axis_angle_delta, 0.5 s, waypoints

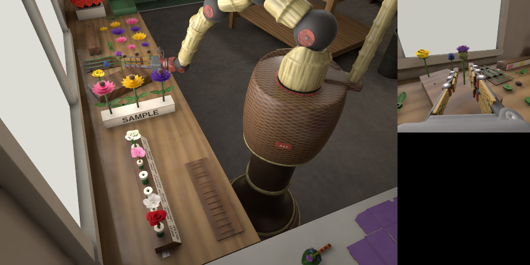R -148 -833 961, 27 -96 0, -96 -27 0, 28. Base. Camera 936 -107 1772, -65 -21 -73, -30 95 0

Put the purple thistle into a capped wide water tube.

position: 1.2 -3.6 -0.1; rotation: 0.29 0.90 -0.33 0.1; gripper: 1.7
base: 0.0 0.0 0.0
